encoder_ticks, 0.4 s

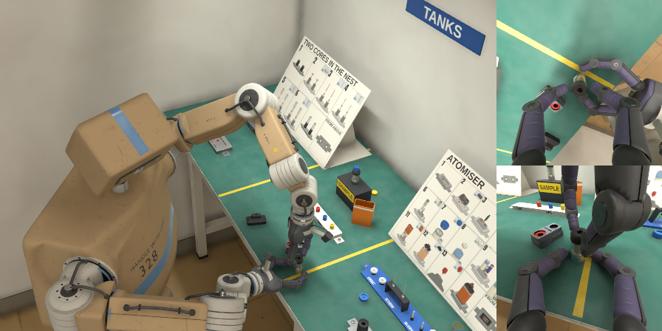R joints 93 -7 -136 98 25 -52 -168, 434 148 10, 61 73 -31, 76 -64 0, 35, tips 0 -27 146, 0 24 146. L joints 128 7 -130 90 -55 33 -119, 438 154 48, 0 0 -100, -35 -94 0, 34, tips 0 26 146, 0 -25 146. Torso joints 366. Base. Camera 540 -931 1227, -17 76 -62, 98 21 -1
3103,1971,504,3158,2328,1461,138,35,0,-27,146,0,24,146,3500,2131,572,3077,1423,2424,694,34,0,26,146,0,-25,146,366,0,0,2048

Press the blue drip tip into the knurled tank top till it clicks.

3126,1986,517,3198,2318,1446,139,46,0,-32,146,0,29,146,3522,2141,579,3089,1418,2426,694,35,0,27,146,0,-26,146,367,0,0,2048
